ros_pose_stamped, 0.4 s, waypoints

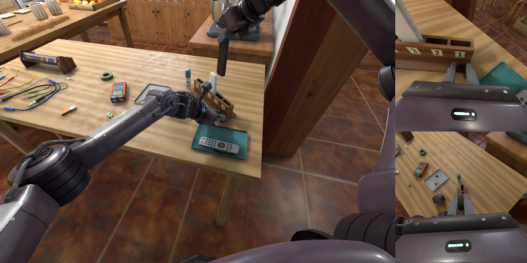R 657 -297 1107, 66 18 -73, 26 -96 0, 12. L 589 -281 845, 21 -78 -59, -97 -26 0, 24. Camera 129 -28 1318, 64 -22 -74, -33 -95 0
right_pose: {position: {x: 0.6574, y: -0.2971, z: 1.1072}, orientation: {x: -0.921, y: -0.122, z: -0.367, w: 0.051}}
right_gripper: {position: 0.0115}
left_pose: {position: {x: 0.5890, y: -0.2806, z: 0.8451}, orientation: {x: 0.707, y: -0.544, z: 0.358, w: 0.275}}
left_gripper: {position: 0.0238}

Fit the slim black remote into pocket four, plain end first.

right_pose: {position: {x: 0.7340, y: -0.2780, z: 1.1060}, orientation: {x: -0.919, y: -0.120, z: -0.373, w: 0.051}}
right_gripper: {position: 0.0000}
left_pose: {position: {x: 0.5888, y: -0.2796, z: 0.8399}, orientation: {x: 0.710, y: -0.545, z: 0.353, w: 0.272}}
